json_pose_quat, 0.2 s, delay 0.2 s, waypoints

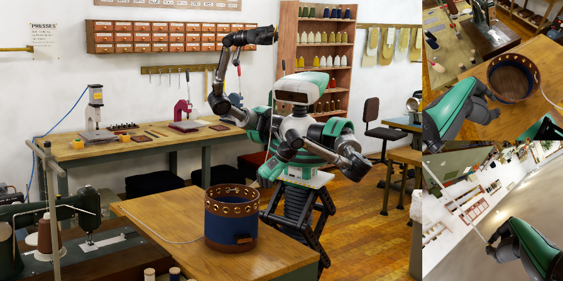R 390 61 1671, 51 82 27, -83 55 -11, 0, tips 16 37 124, 16 55 126, 7 45 63, -10 43 56, -22 42 51. L 534 155 1127, -47 -25 -85, -84 42 34, 8, tips 15 -30 125, 15 -64 126, 7 -43 74, -10 -40 66, -22 -39 60. Base. Camera 1899 1003 1708, -75 -62 -25, -64 77 2
{"right": {"position": [0.390, 0.061, 1.671], "rotation": [0.719, -0.322, 0.509, 0.347], "gripper": 0.000, "thumb": [0.016, 0.037, 0.124], "index": [0.016, 0.055, 0.126], "middle": [0.007, 0.045, 0.063], "ring": [-0.010, 0.043, 0.056], "little": [-0.022, 0.042, 0.051]}, "left": {"position": [0.534, 0.155, 1.127], "rotation": [0.275, 0.537, -0.797, -0.026], "gripper": 0.008, "thumb": [0.015, -0.030, 0.125], "index": [0.015, -0.064, 0.126], "middle": [0.007, -0.043, 0.074], "ring": [-0.010, -0.040, 0.066], "little": [-0.022, -0.039, 0.060]}, "base": [0.000, 0.000, 0.000]}

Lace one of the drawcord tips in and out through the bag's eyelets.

{"right": {"position": [0.396, 0.048, 1.554], "rotation": [0.633, -0.342, 0.651, 0.243], "thumb": [0.016, 0.047, 0.121], "index": [0.017, 0.046, 0.123], "ring": [-0.010, 0.042, 0.056], "little": [-0.021, 0.042, 0.051]}, "left": {"position": [0.527, 0.124, 1.111], "rotation": [0.271, 0.454, -0.847, -0.048], "thumb": [0.015, -0.031, 0.125], "middle": [0.006, -0.043, 0.073], "little": [-0.021, -0.039, 0.059]}, "base": [0.000, 0.000, -0.001]}
